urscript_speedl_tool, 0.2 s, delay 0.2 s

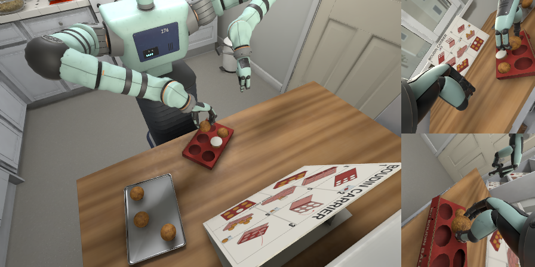R -10 533 469, 11 98 -18, 92 -3 40, 33, tips 13 13 104, 18 60 105, 4 59 105. L 139 466 580, 7 99 -11, -17 12 98, 0, tips 17 -37 68, 15 -39 104, 6 -36 62. Base. Camera 629, -4 78 62, 100 5 0

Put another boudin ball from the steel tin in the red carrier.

speedl(in_tool([0.050, 0.030, 0.097, -0.02, 0.01, -0.02]), a=5) # right
rq_move(196) # right
set_thumb([0.000, 0.000, 0.000]) # right
set_index([0.000, 0.000, 0.000]) # right
set_middle([0.000, 0.000, 0.000]) # right
speedl(in_tool([0.000, 0.000, 0.000, 0.00, 0.00, 0.00]), a=5) # left
rq_move(255) # left
set_thumb([0.000, 0.000, 0.000]) # left
set_index([0.000, 0.000, 0.000]) # left
set_middle([0.000, 0.000, 0.000]) # left
set_base([0.000, 0.000, 0.00])
